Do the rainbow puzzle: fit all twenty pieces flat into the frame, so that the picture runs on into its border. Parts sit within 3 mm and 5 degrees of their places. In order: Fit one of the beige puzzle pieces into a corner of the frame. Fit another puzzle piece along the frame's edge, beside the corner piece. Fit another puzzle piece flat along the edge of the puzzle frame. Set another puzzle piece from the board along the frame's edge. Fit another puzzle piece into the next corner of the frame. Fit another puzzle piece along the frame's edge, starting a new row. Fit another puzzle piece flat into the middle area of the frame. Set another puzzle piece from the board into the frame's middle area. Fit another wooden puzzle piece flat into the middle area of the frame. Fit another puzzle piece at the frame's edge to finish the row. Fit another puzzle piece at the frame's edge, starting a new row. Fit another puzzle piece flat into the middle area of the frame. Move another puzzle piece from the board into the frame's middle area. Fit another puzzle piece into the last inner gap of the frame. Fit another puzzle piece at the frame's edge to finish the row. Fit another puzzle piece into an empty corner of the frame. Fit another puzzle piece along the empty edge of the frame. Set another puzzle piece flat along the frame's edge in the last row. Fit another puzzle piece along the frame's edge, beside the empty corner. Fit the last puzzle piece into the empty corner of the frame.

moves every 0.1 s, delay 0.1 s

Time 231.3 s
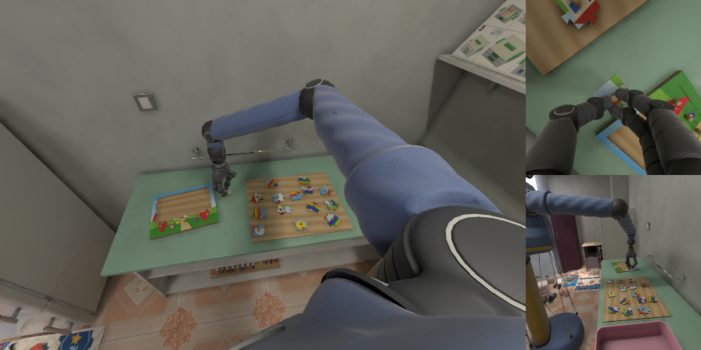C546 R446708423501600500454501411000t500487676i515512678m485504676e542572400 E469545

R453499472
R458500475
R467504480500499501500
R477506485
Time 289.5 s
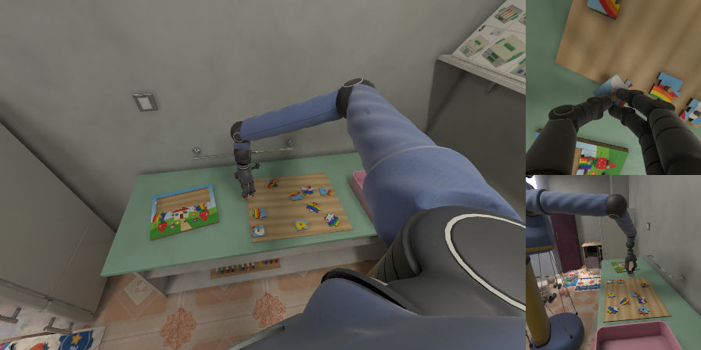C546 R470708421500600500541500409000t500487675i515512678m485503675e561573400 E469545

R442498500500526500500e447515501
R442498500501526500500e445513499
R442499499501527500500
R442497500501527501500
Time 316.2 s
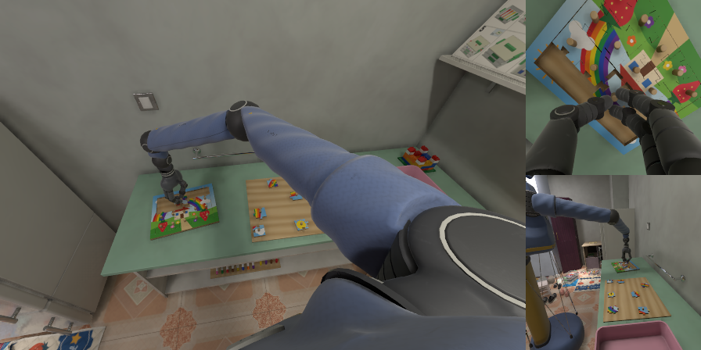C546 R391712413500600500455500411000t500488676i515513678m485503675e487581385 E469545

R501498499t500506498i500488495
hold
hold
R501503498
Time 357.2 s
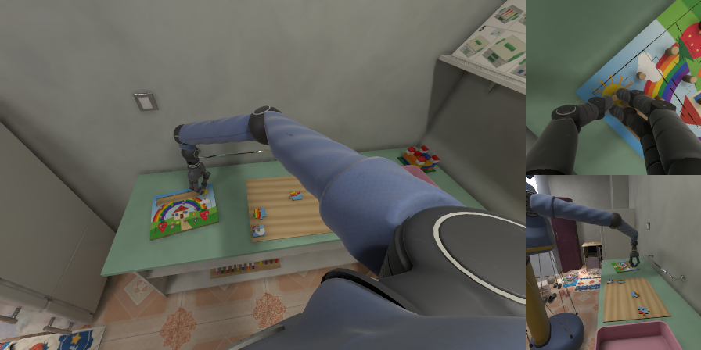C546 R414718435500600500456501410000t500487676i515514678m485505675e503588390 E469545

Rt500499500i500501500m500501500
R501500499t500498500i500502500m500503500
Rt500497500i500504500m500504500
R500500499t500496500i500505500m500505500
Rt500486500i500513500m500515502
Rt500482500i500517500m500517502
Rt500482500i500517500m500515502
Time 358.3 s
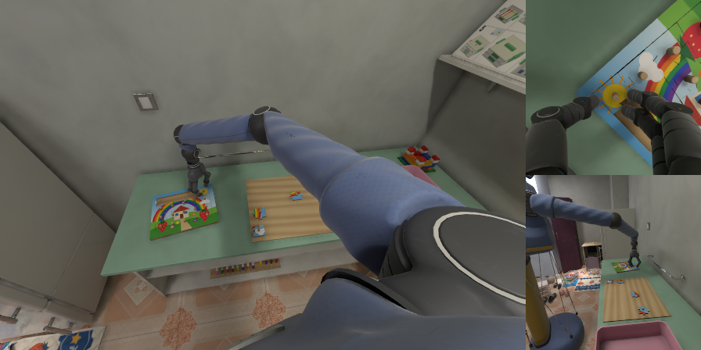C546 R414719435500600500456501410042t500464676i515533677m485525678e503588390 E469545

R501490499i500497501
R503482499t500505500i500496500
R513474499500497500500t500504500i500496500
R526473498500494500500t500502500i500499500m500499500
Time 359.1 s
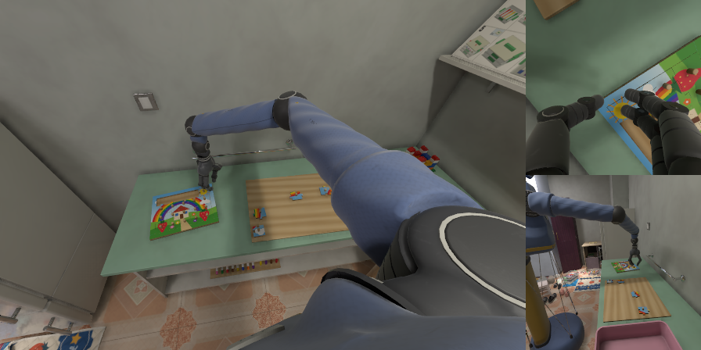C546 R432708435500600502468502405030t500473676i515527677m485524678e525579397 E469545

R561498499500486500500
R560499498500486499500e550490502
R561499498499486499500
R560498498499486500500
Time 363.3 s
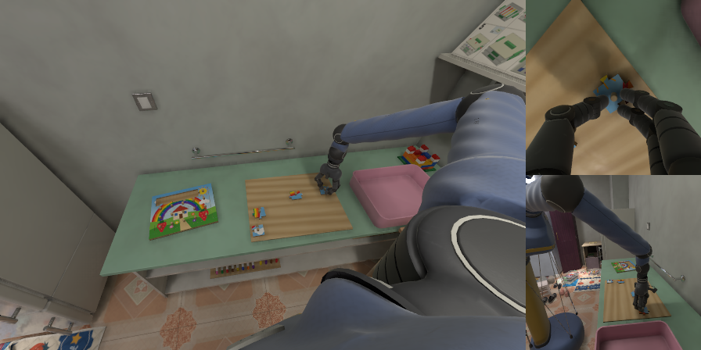C546 R585717434499600501581501441014t500482677i515520678m485517678e639562366 E469545

Rt500505500i500496500m500495500
Rt500505500i500496500m500495500
Rt500505500i500496500m500495500
Rt500502500i500499500m500495500
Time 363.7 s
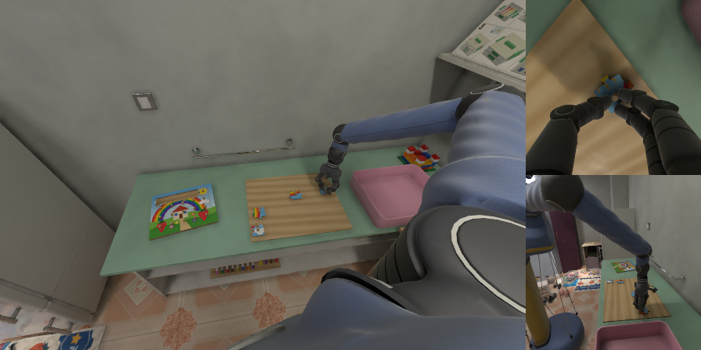C546 R585716434499600501581501441004t500487677i515516678m485512678e639562366 E469545

Rm500499500
Rt500504498i500497499m500498499
Rt500508497i500493498m500497498
Rt500510495i500492497m500495497
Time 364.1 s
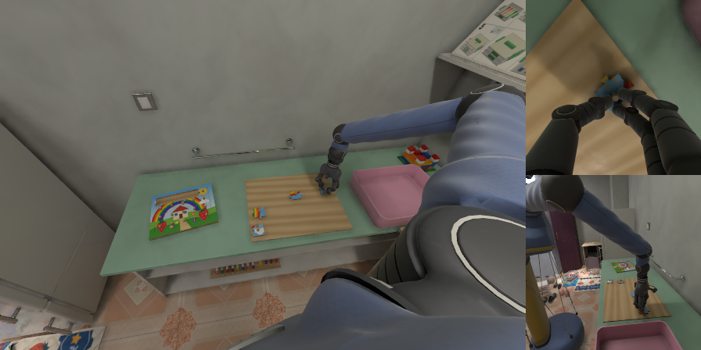C546 R585716434499600501581501441001t500489677i515516678m485509678e639562366 E469545

Ri500492497
Ri500490497m500496499
R500497498t500507497
R500490498
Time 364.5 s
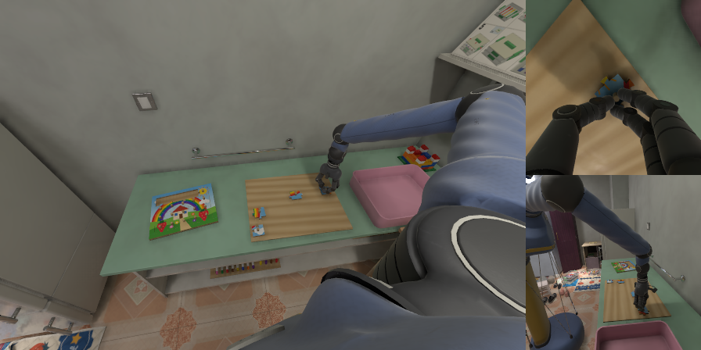C546 R585716434500600501581501441000t500491676i515516678m485505676e639562366 E469545

R497481499i500490496
R484476499500503500500e496493504
R469477498499506500500
R453484499500508500500
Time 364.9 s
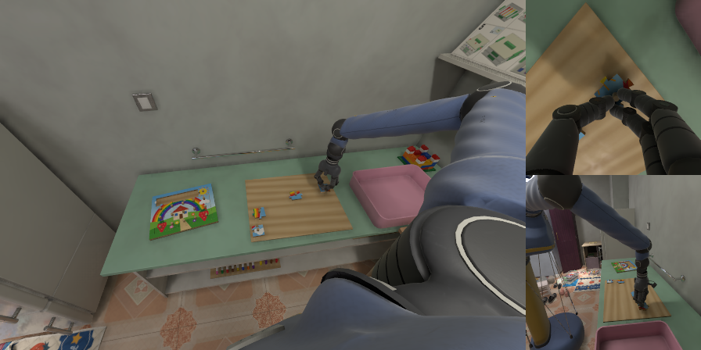C546 R577708434499600501578501437000t500490676i515515678m485504676e638560367 E469545

R443494498500510500500
R439498499500512500500
R439499498499513500500e461504528
R439497498500513500500e461504526
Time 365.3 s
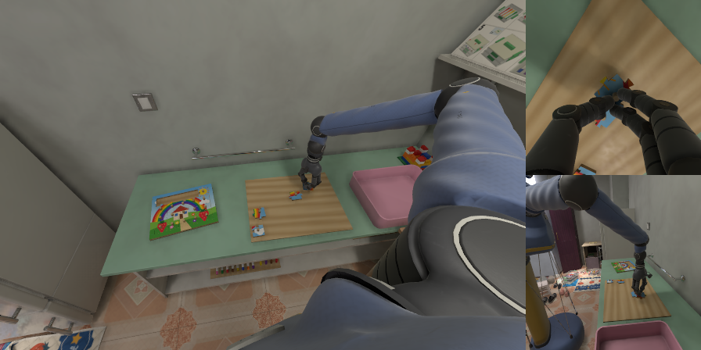C546 R555707434500600501567501426000t500490676i515515678m485504676e629562374 E469545

R439497498500513500500e459506525
R439498498500513501500e459508523
R438498499500513501500e457507522
R439498498500513500500
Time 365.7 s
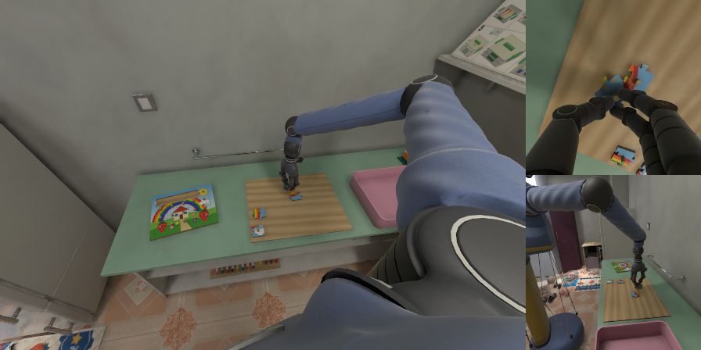C546 R525708433499600500549501413000t500490676i515515678m485504676e606564388 E469545

R439498498500513500500
R439498499500513500500
R440498498500513500500
R439498498501513501500e449510514
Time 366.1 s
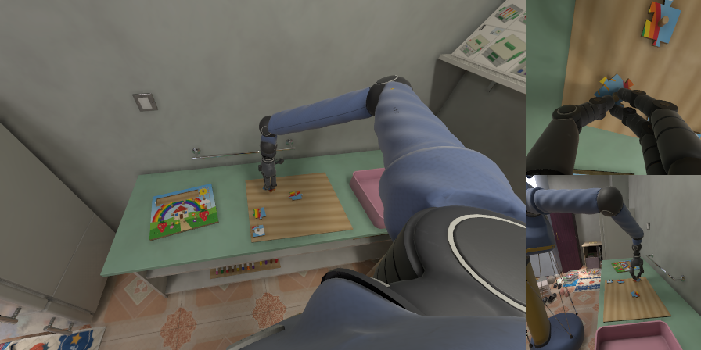C546 R499707433500600500530500405000t500490676i515515678m485504676e586568395 E469545

R439498498501513501500e448510512
R439497498501513500500e446511510
R439498498500513500500e446513507
R439498498500513501500e446511505
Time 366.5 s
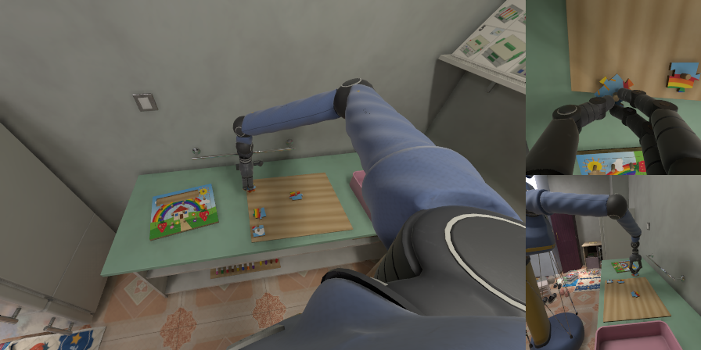C546 R472707432500600500510500401000t500490676i515515678m485504676e563572399 E469545

R440498498501513500500
R440498498501513500500
R438498498500513501500
R439498498500513500500
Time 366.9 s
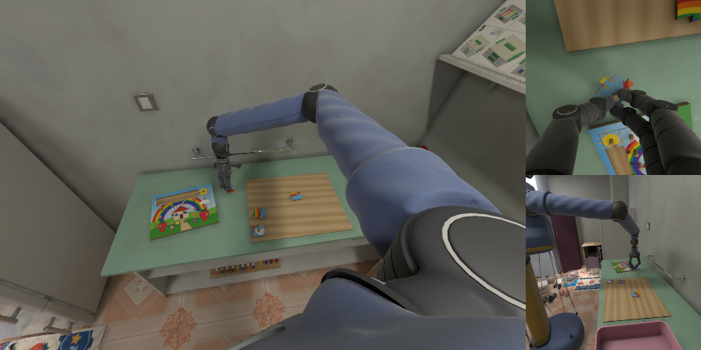C546 R445707432500600500490500400000t500490676i515515678m485504676e538577399 E469545

R439498498501513500500
R439498498501513500500i500489496
R441498498501513500500
R446499498501512500500e439507482
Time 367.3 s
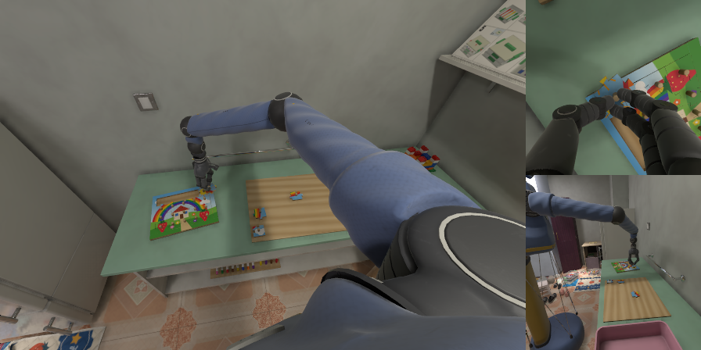C546 R418707432500600500470500405000t500490676i515515678m485504676e512581394 E469545

R452500498501511501500
R463503499501509501500
R474507498501507500500
R486508498501504500500
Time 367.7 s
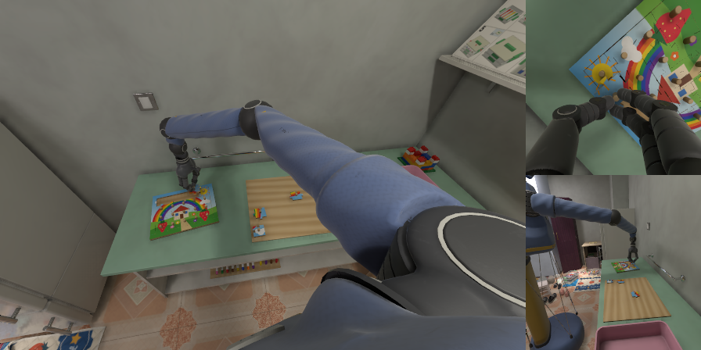C546 R401710431500600500457500410000t500490676i515515678m485504676e492584387 E469545

R496505499501502500500
R501502500
hold
R500499498
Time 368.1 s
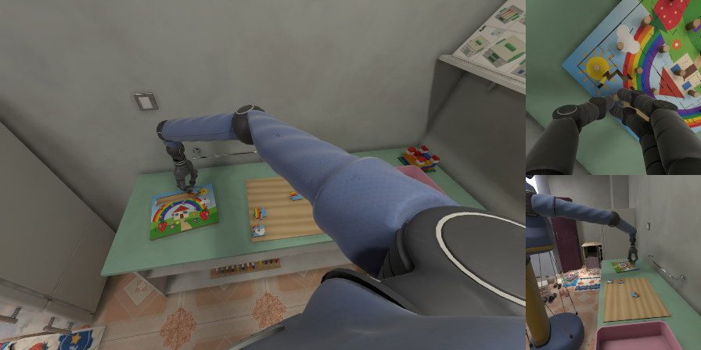C546 R400711432500600500455500411000t500490676i515515678m485504676e490585385 E469545

hold
hold
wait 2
Rt500506498
hold
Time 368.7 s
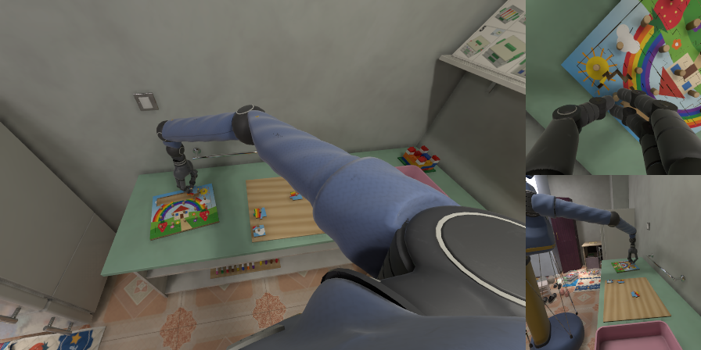C546 R400712432500600501455501411000t500490676i515515678m485504676e491585385 E469545

R501498498
hold
hold
hold
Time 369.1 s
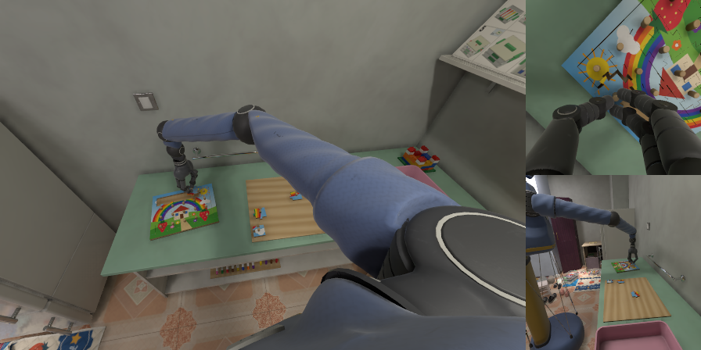C546 R400712431500600501455501411000t500490676i515515678m485504676e491585386 E469545

R501503498500501500500
R502508496
R502509496
R502508497
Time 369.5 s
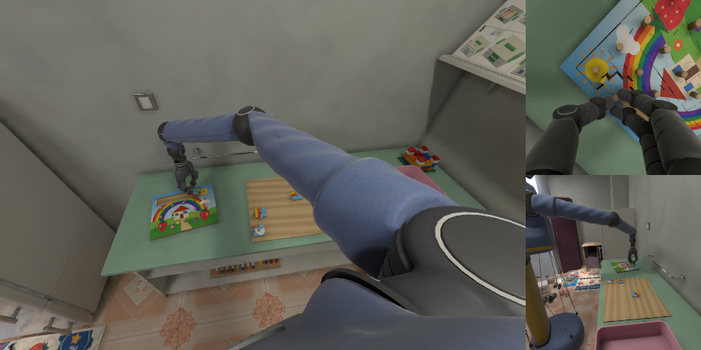C546 R401714431500600500454500411000t500490676i515515678m485504676e491587385 E469545

R501505498
R500503499
R500502499
R501503498
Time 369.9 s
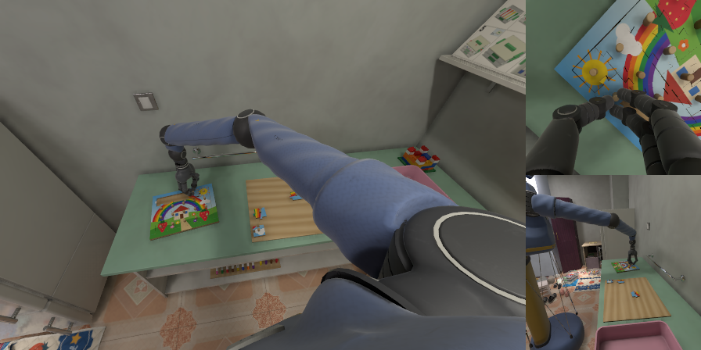C546 R401717431500600500454500411000t500490676i515515678m485504676e491589385 E469545

R501503499
R500502499
hold
R500500498
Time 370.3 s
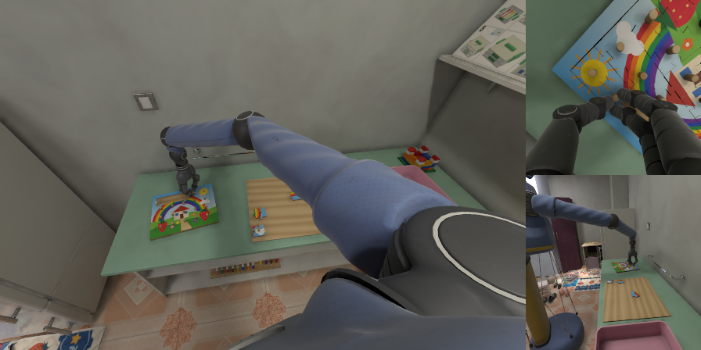C546 R401718431500600500454500411000t500490676i515515678m485504676e490590384 E469545

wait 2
Rt500504499i500494498
Rt500499500i500499500m500499500
Rt500498500i500502500m500502500
Rt500497500i500503500m500503500
Rt500496500i500504500m500505500
Rt500490500i500509500m500511501
Rt500482500i500517500m500518501
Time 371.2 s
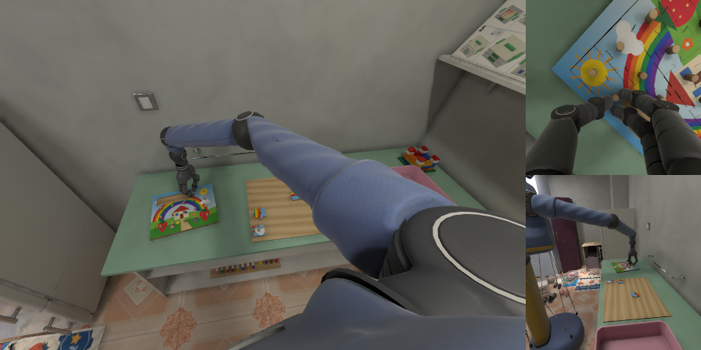C546 R401719431500600500454500411001t500488676i515517678m485507676e490590384 E469545

Rt500480500i500518500m500517502
Rt500483500i500516500
Rt500489500i500511500m500506501
R501499499t500501501i500503501
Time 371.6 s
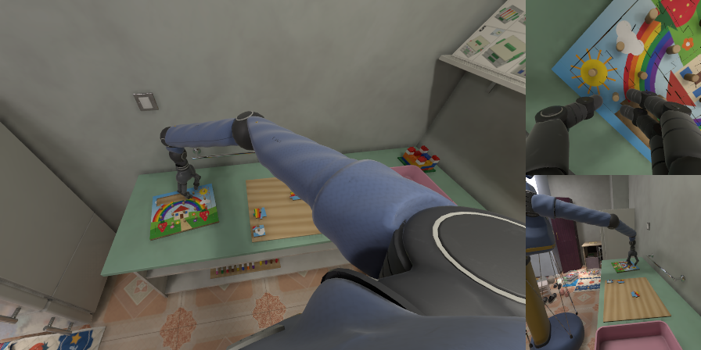C546 R401719431500600500454500411037t500468676i515532677m485523678e490590384 E469545

Rt500503500i500496501
R501494499i500491501
R501487499t500505500
R507478497500503500500t500504499i500500499m500498499
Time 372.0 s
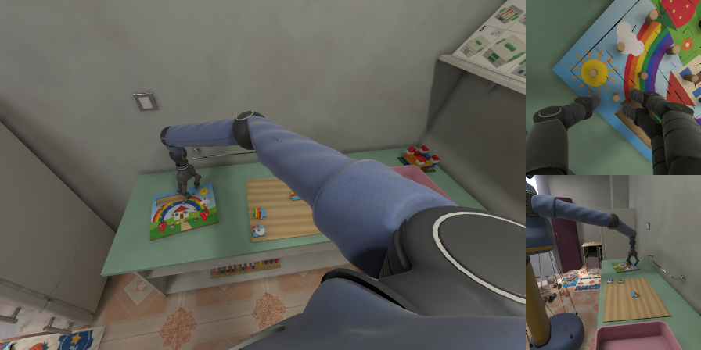C546 R402717431500600500454500411038t500468676i515531678m485526678e491588385 E469545

R518472492500508500500t500508499i500499499m500495499
R532476487500513500500t500501500i500499500m500499500
R547488482500519500500t500502500i500495500m500498500e554500518
R554496480499523500500t500498501i500499501m500503501
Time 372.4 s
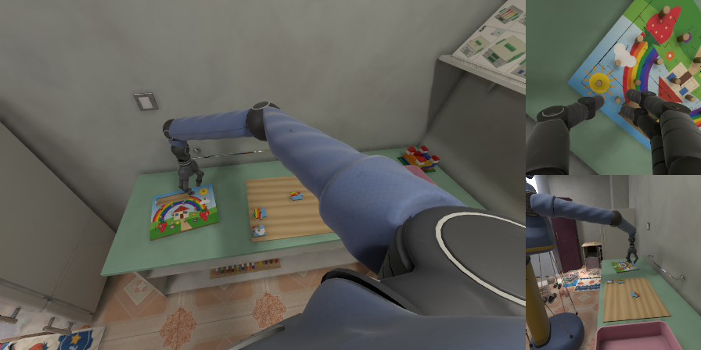C546 R412708427500600501441501419030t500473676i515529678m485523677e512585393 E469545

R556499479499525500500i500498501
R556499479499526500500e558499509
R555499479499526500500i500499500e554493507
R556499479499526500500m500501500e555499503
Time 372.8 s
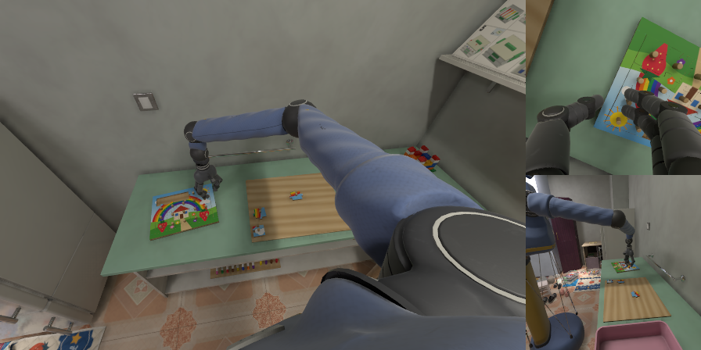C546 R433707420500600501418501443032t500472676i515527678m485525678e533585397 E469545

R557500479499526500500e557504499
R556499479499526500500e553494499
R556500479499526500500e551492497
R556499479499526500500e553499493
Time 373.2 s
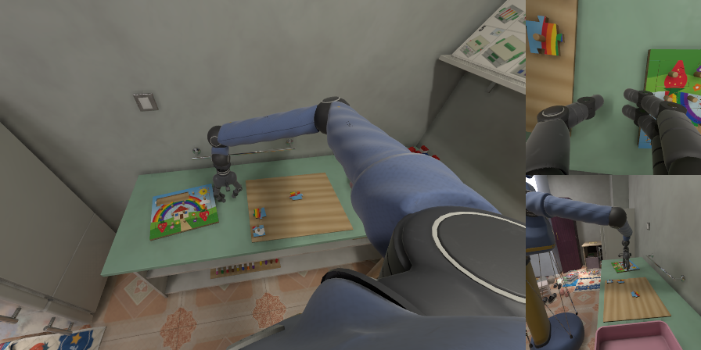C546 R461708410500600501401500484032t500472677i515526678m485526678e564582398 E469545

R557499479498526500500e554501490
R553500480499524500500
R548501482499522499500
R540503485499520499500
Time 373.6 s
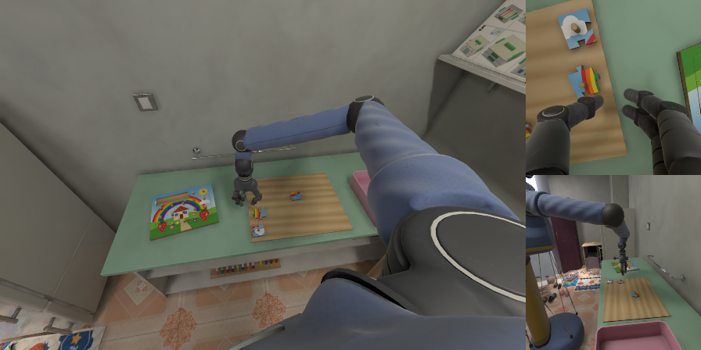C546 R485708402500600501402500522032t500472677i515526678m485526678e587582393 E469545

R530507488499516500500
R518508492500510500500
R508507496500506499500
R501505498
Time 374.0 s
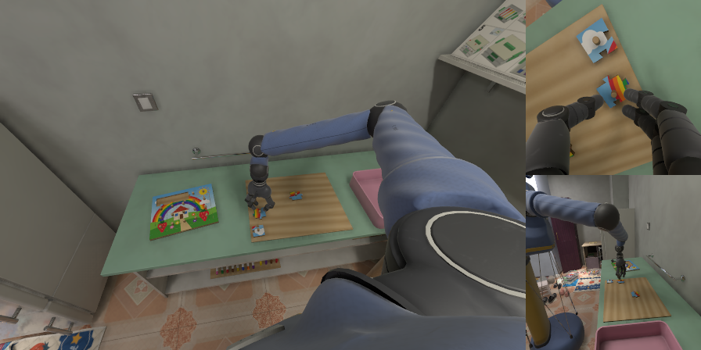C546 R496711398500600500409500541032t500472677i515526678m485526678e595584390 E469545

hold
hold
hold
hold
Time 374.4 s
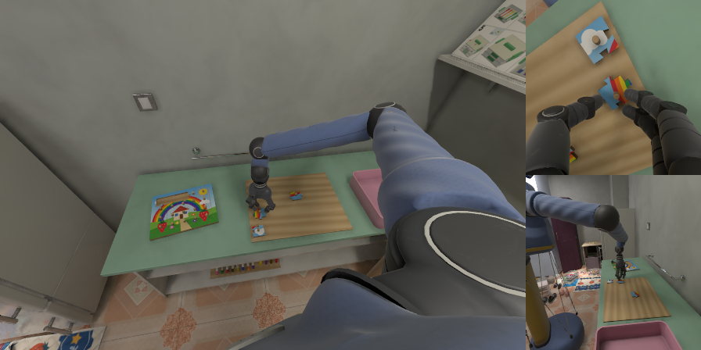C546 R497712398501600500410501543032t500472677i515526678m485526678e594585390 E469545

hold
hold
R498498499
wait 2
R500499499
